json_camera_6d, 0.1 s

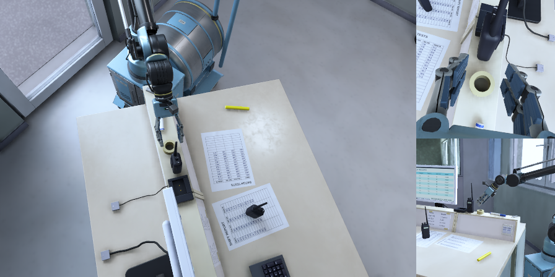R -144 -2 1079, 8 89 45, -96 19 -21, 62. Camera 1983, 12 -40 -91
{"arm": {"position": [-0.144, -0.002, 1.079], "rotation": [0.275, 0.410, -0.870, -0.958, 0.193, -0.212], "gripper": 0.062}}

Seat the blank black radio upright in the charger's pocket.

{"arm": {"position": [-0.141, 0.010, 1.078], "rotation": [0.275, 0.410, -0.869, -0.958, 0.191, -0.213], "gripper": 0.062}}
